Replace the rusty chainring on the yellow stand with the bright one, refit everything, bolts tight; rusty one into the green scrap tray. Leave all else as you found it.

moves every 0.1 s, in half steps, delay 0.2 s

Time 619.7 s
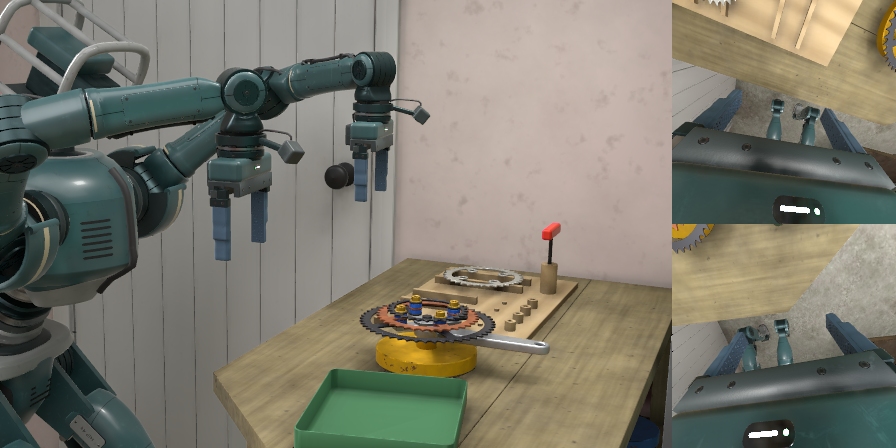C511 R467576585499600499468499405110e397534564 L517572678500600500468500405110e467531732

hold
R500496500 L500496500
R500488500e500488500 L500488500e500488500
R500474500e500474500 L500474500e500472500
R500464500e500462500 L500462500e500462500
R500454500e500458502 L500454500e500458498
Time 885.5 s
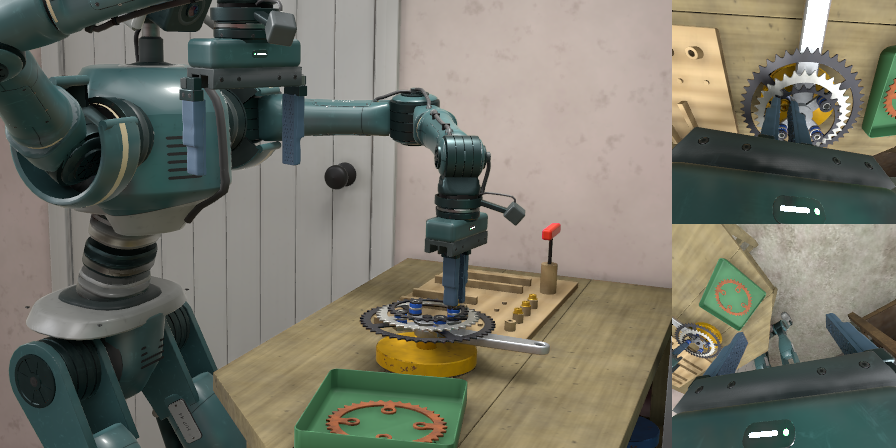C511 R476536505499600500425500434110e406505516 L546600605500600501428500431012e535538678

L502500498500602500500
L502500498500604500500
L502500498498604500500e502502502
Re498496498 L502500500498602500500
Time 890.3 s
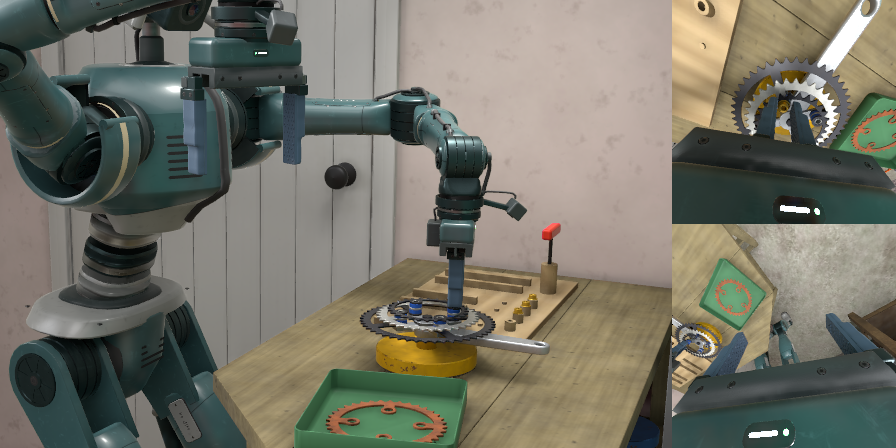C511 R477535505500600500425500433110e406503516 L547600605500600500493500400019e535537678

L500498500500398500500
L500502500500400500500e500494500
L500500500500408500500
L500500500500430500500
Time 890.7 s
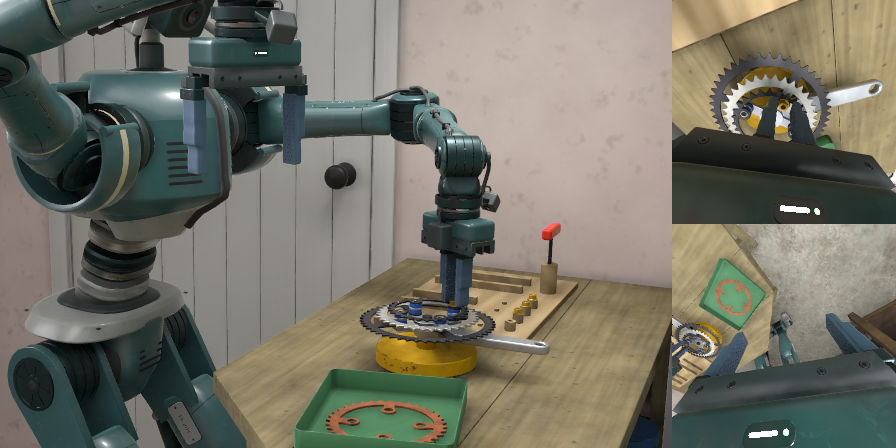C511 R476535505499600500425500433110e406504516 L546600605500600500572500430019e535536678

L500502500500454500500
L500500500500478500500
hold
hold
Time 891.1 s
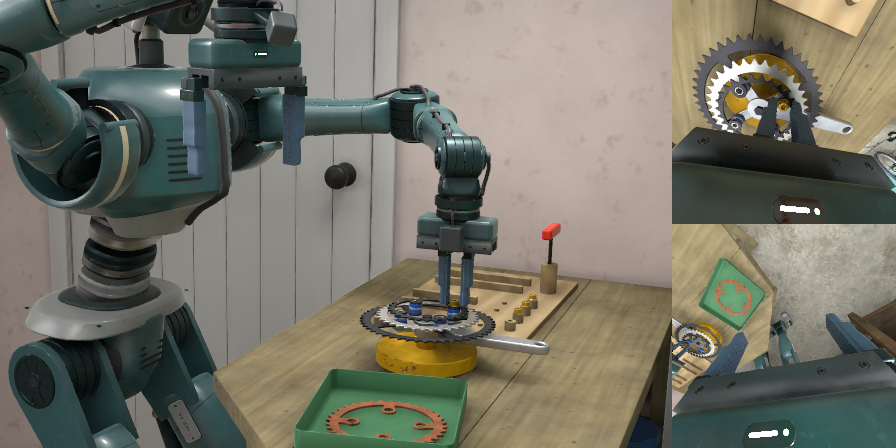C511 R476535505499600500425500434110e406504516 L546600605500600500595500470019e535536678

hold
L500500500500500500481
hold
hold
hold
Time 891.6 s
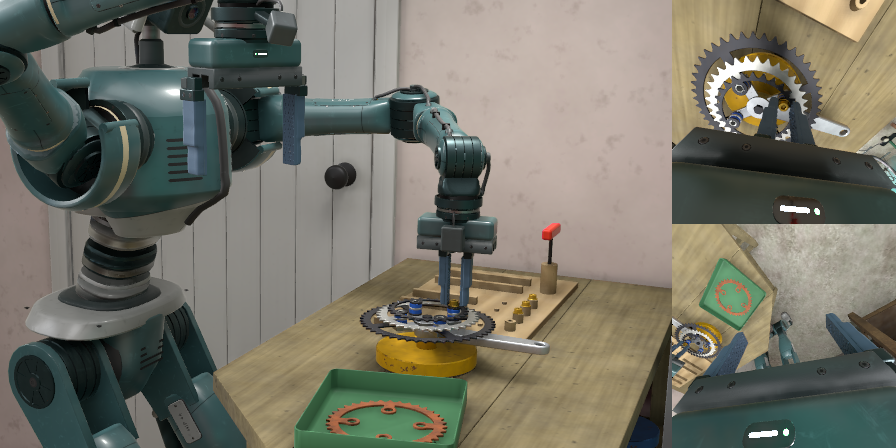C511 R476535505499600500425500434110e406504516 L546600605500600500596500471013e535536678

L502500500500508500500
L502500500500522500500
L502500500500546500500e500498502
L502500500500572500500
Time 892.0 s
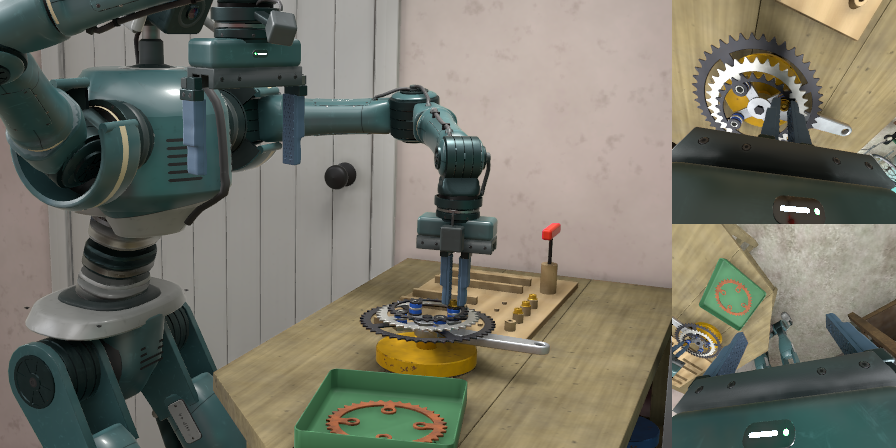C511 R476535505499600500425500434110e406504516 L546600605500600500593500463012e535537678

L502500500500592500500
L502500500500600500500e500500502
L502500500500602500500
L502500500500602500500
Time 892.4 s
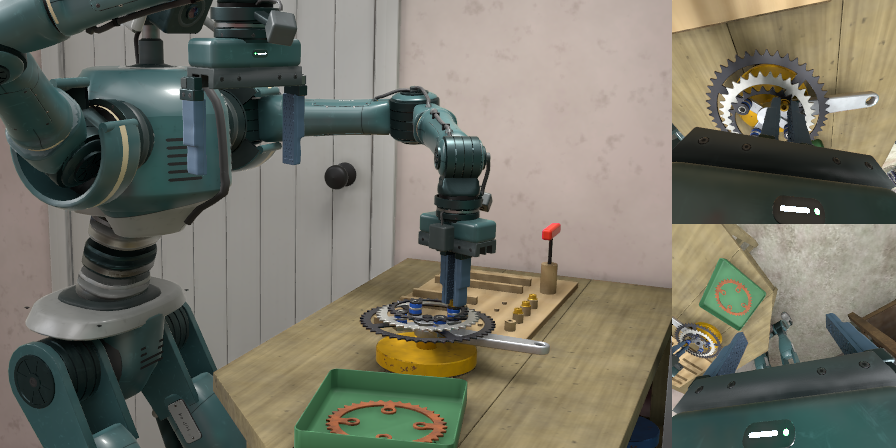C511 R476535505499600500425500434110e406504516 L546600605500600500553500415012e535537678

L502500500500602500500e500500502
L502500498500602500500
L502500498500602500500
L502500498500604500500e500502502
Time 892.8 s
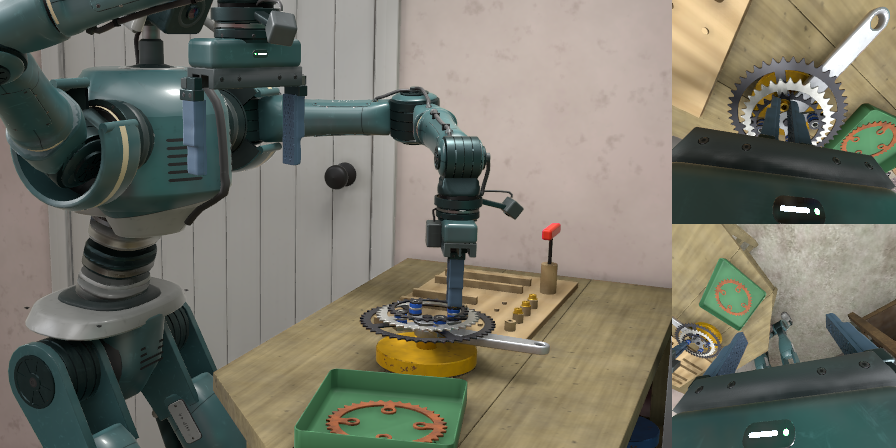C511 R476535505499600500425500434110e406504516 L546600605500600500478500402012e535537678

L502500498500604500500
L502500498498602500500
L502500498498602500500e500498502
L502500498500604500500
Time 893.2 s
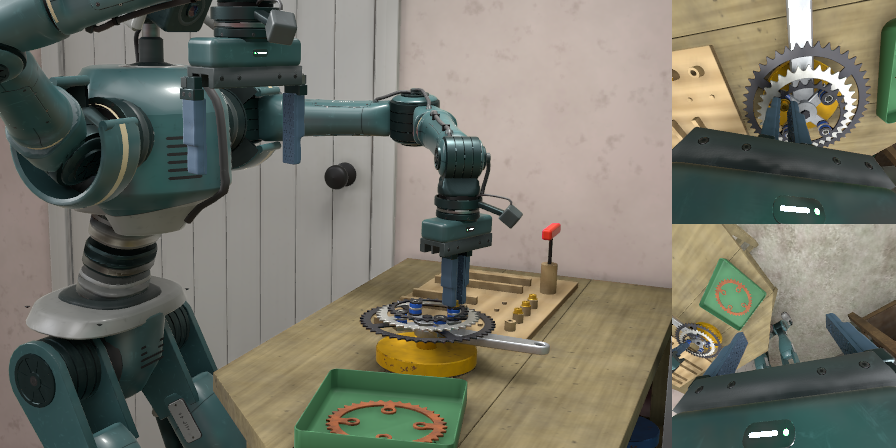C511 R476535505500600500425500434110e406503516 L546600605500600500416500446012e535538678

L502500498500604500500
L502500498498602500500
L502500498498602500500e500498498
L502500498500602500500
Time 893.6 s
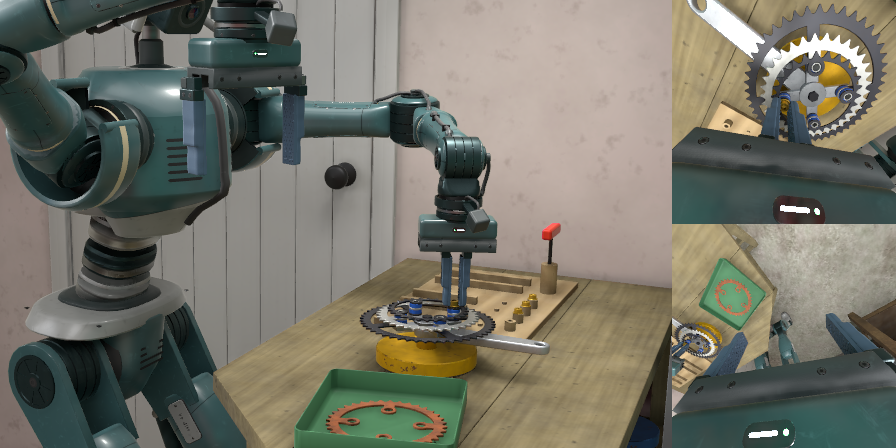C511 R476535505499600500425500434110e406504516 L546600605500600501401500511012e535538678

L502500498500602500500
L502500498500604500500
L502500498498604500500e500498498
L500500498498602500500
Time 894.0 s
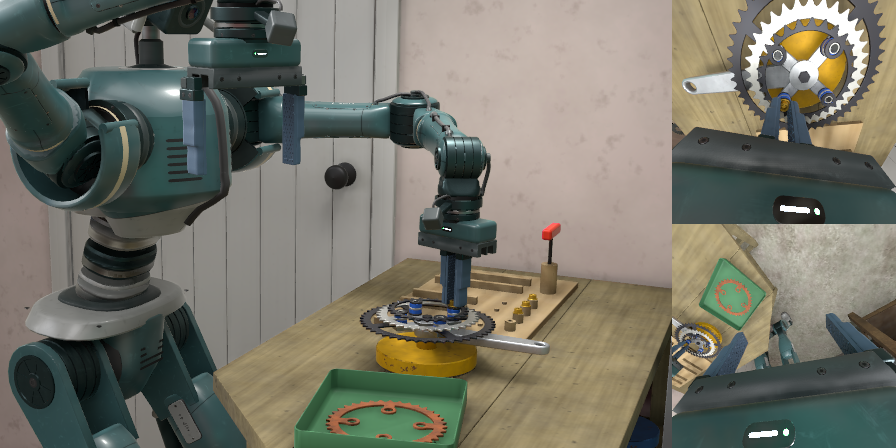C511 R476535505499600500425500434110e406504516 L546600605500600501445500583012e535539678

L500500498500602500500
L500500498500602500500e500502502
L502500498498602500500
L502500498498604500500e500500502
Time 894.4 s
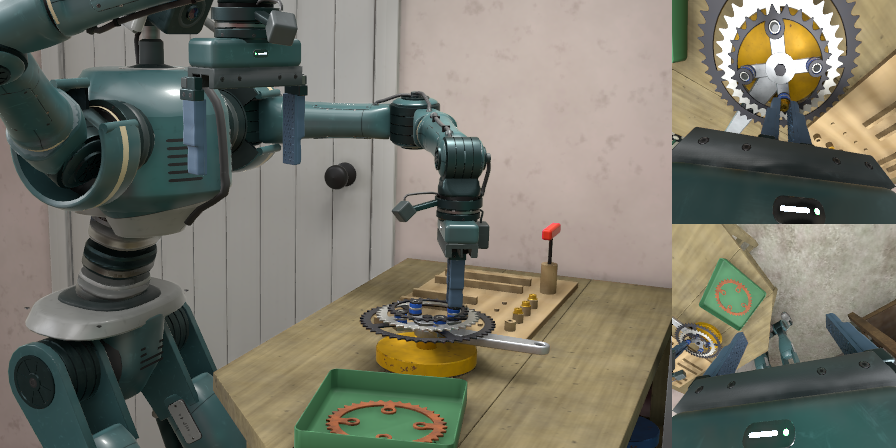C511 R476535505499600500425500433110e406504516 L546600605500600501509499600012e535539678

L502500500498602500500
L502500498498598500500
Re500500502 L502500498500582500500e500498500
L502500500500556500500
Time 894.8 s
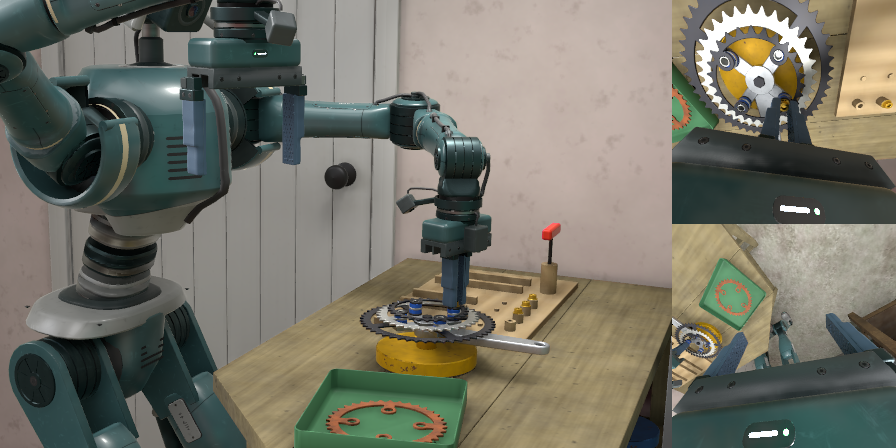C511 R476535505500600500425500434110e406503516 L546600605500600500582500558012e535540678

L502500500500532500510
L502500500500514500508
hold
hold
